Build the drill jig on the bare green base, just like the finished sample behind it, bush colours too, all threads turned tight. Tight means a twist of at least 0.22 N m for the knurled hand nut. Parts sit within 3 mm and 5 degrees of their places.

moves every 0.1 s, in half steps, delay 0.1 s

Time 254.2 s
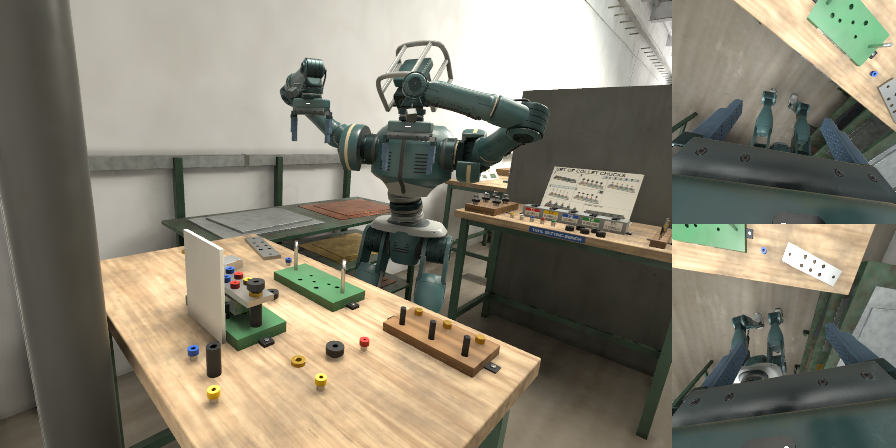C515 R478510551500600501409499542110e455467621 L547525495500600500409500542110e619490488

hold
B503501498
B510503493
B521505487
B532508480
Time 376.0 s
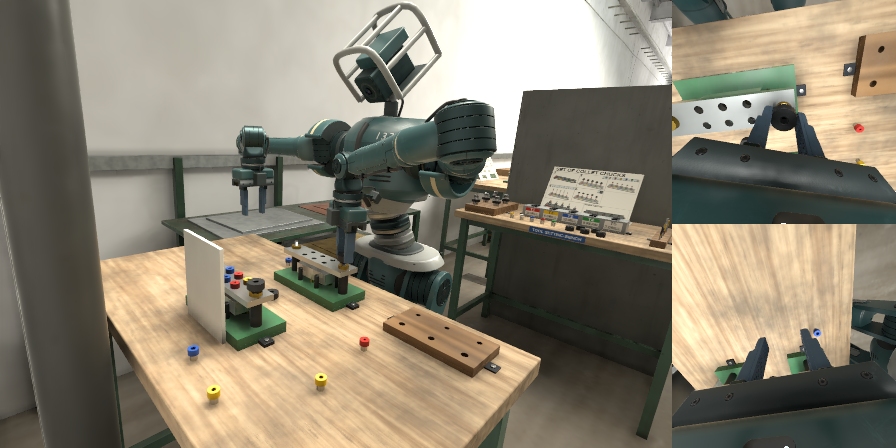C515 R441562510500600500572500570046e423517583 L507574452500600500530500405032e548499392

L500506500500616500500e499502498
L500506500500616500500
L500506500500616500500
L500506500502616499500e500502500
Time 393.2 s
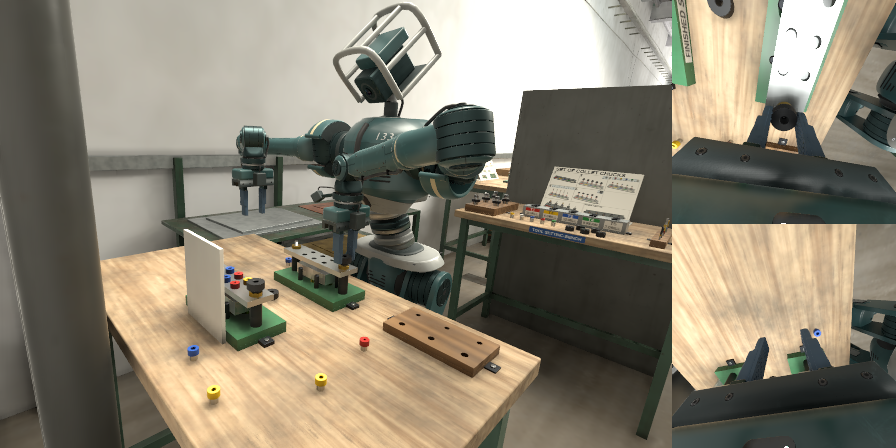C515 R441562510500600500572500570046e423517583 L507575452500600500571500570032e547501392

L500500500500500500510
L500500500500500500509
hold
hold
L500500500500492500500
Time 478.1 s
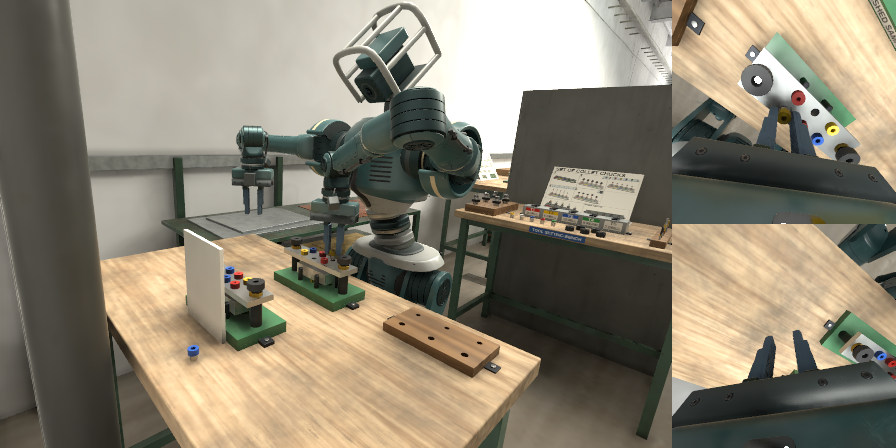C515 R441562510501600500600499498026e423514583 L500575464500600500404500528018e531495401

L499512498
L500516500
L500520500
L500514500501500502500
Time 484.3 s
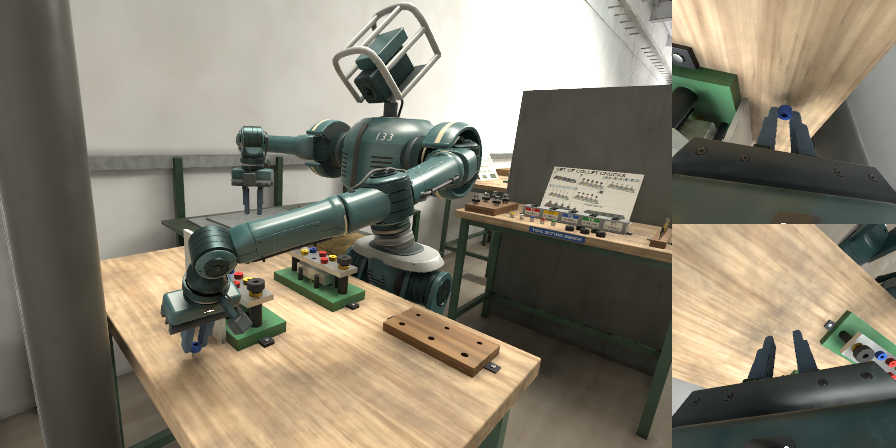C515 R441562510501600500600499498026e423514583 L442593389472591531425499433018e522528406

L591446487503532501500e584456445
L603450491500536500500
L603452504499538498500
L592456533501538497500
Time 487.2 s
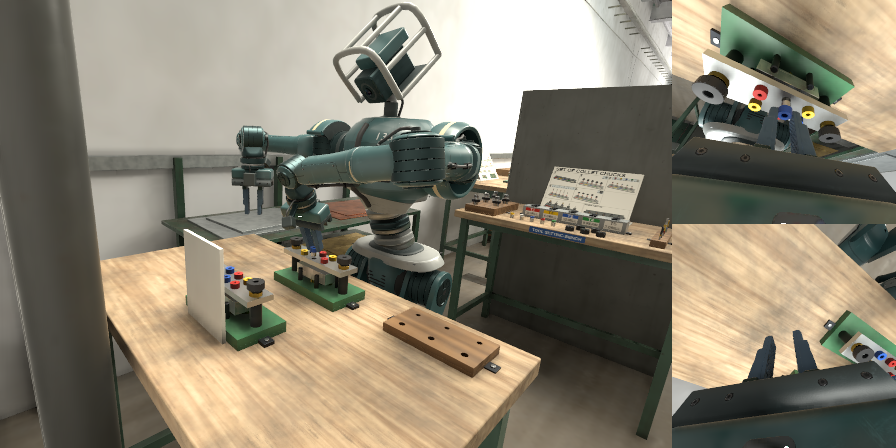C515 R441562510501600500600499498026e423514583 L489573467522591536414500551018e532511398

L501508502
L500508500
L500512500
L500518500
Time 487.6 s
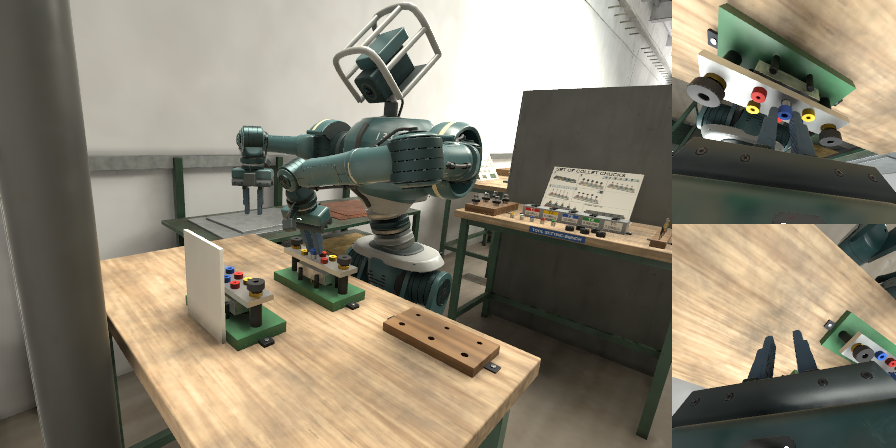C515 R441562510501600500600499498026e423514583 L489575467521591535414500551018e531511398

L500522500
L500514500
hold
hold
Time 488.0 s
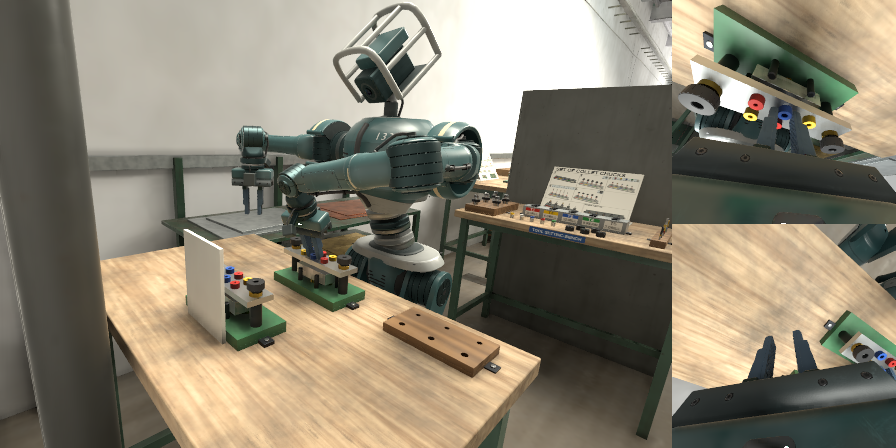C515 R441562510501600500600499498026e423514583 L489578467521591535414500551018e531513398

L500504500500500500510
L500504500500500500508
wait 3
L500502500
hold
hold
L500486500
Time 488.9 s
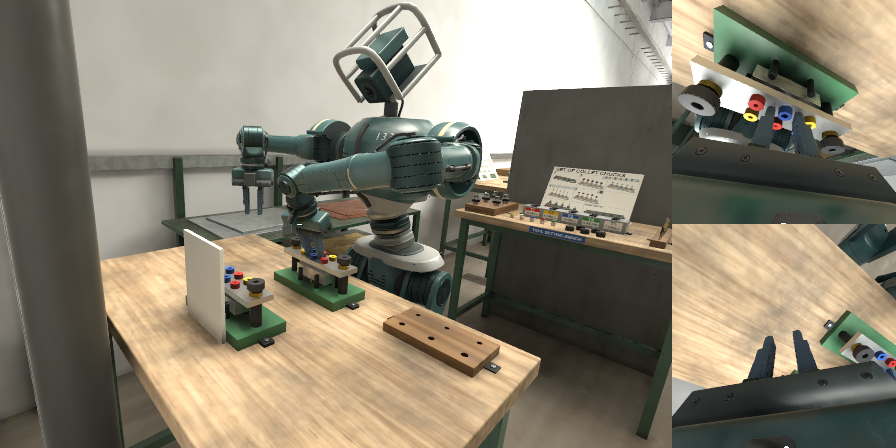C515 R441562510501600500600499498026e423514583 L489578467521591535414500551025e531513398

L502470495498500501540
L517456477493500505540
L533452456487500507540
L550462438486500507535
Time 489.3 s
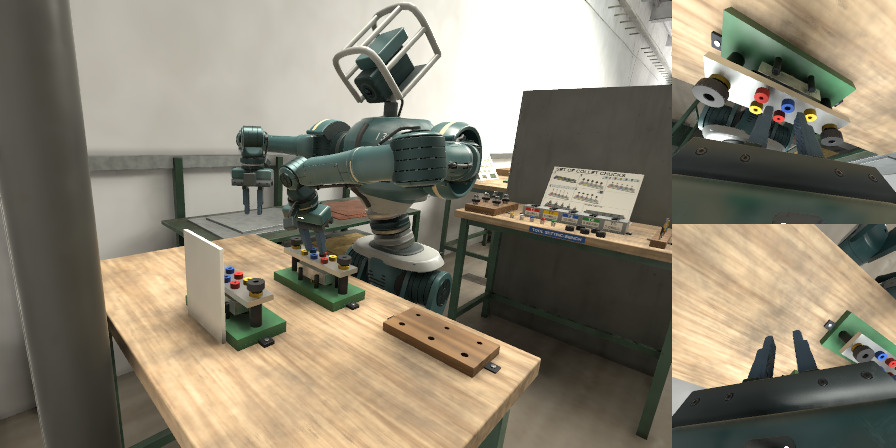C515 R441562510501600500600499498026e423514583 L490573465520592534414500551035e533509397

L559476428486500507500e586464472
L564486422484500510500e597474474
L566490422484500510500e605484478
L566492422486500507500
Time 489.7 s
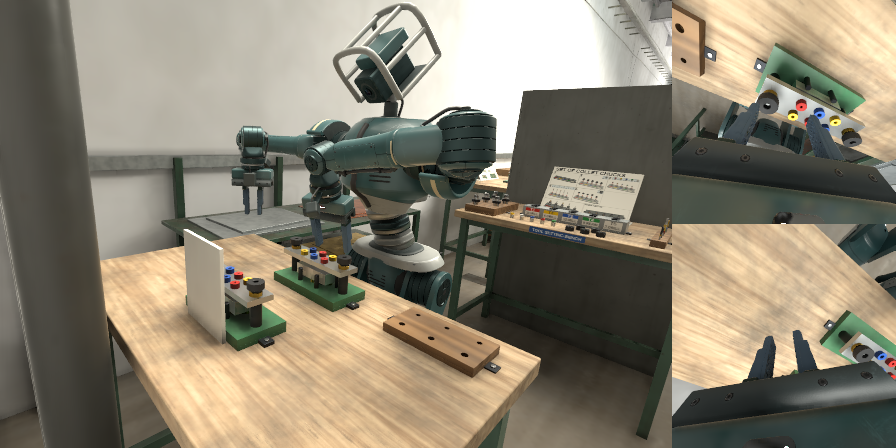C515 R441562510501600500600499498026e423514583 L502567451514596524414500551070e551502391

L565492420484500508500
L565492420484500508500
L566490422484500508500
L566490422484502508500
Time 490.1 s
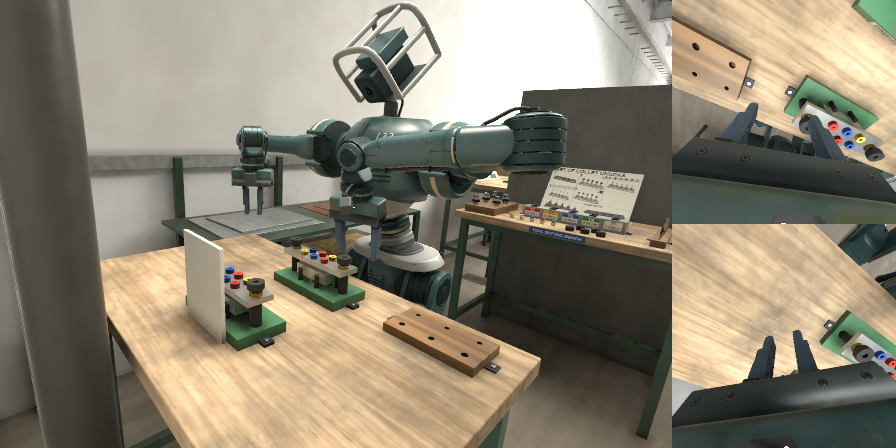C515 R441562510501600500600499498026e423514583 L515565434507599513414499551070e575502388

L562492423484502508500
L551494435487500505500
L540494450491500503500
L522496471494500502500
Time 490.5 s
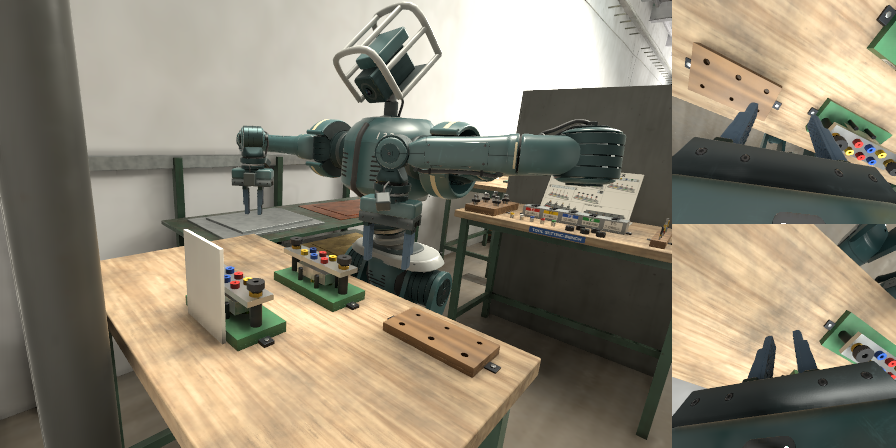C515 R441562510501600500600499498026e423514583 L528563419501600503414499551070e598506392

hold
hold
hold
hold
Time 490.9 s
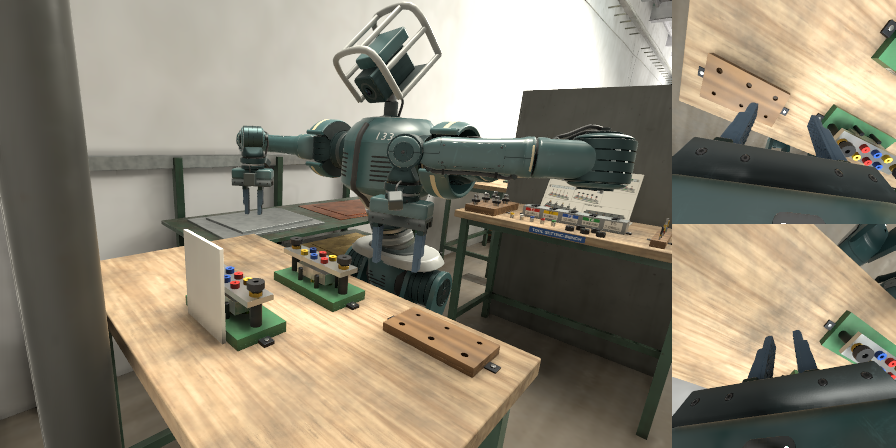C515 R441562510501600500600499498026e423514583 L531563415500600500414500551070e603507394

hold
hold
hold
hold
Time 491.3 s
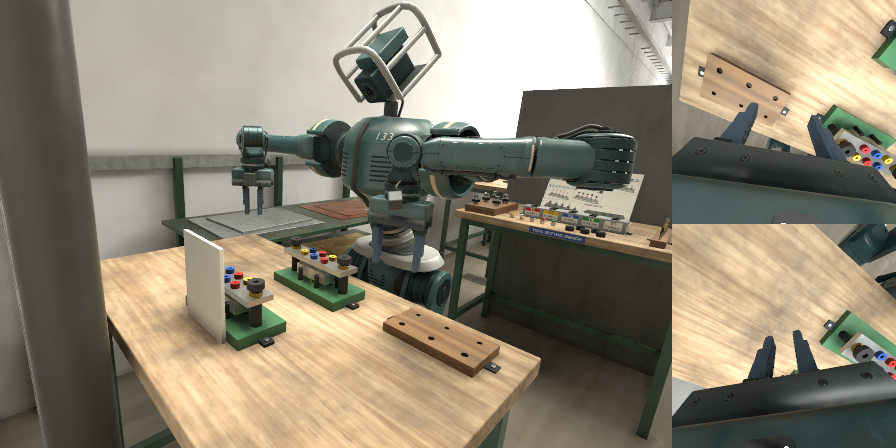C515 R441562510501600500600499498026e423514583 L531563415500600500414500551070e602507394

hold
hold
hold
hold
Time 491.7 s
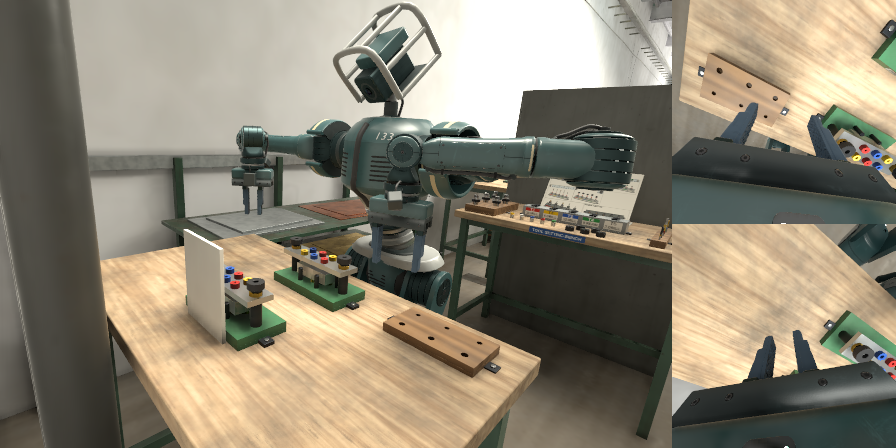C515 R441562510501600500600499498026e423514583 L531563415500600500414500551070e602507394

done
